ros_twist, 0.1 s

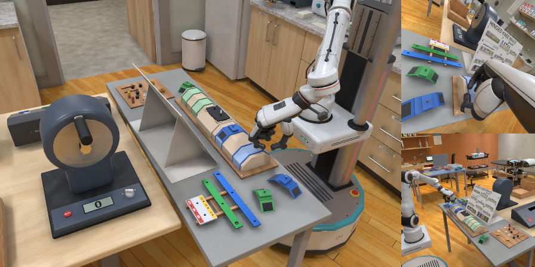R 506 267 90, 3 0 -100, 88 -46 3, 4, tips 25 48 155, 26 85 156, 9 61 105, -14 57 94, -30 55 84. Base. Camera 1107 1013 825, -34 -73 -59, -91 41 2

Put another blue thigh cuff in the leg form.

twist: {linear: {x: -0.032, y: 0.152, z: -0.016}, angular: {x: 0.04, y: 0.05, z: -0.21}}
gripper: {position: 0.004}
thumb: {thumb_x: 0.000, thumb_y: 0.000, thumb_z: 0.000}
index: {index_x: 0.000, index_y: 0.000, index_z: 0.000}
middle: {middle_x: 0.000, middle_y: 0.000, middle_z: 0.000}
ring: {ring_x: 0.000, ring_y: 0.000, ring_z: 0.000}
little: {little_x: 0.000, little_y: 0.000, little_z: 0.000}
cmd_vel: {linear: {x: 0.000, y: 0.000}, angular: {z: 0.00}}
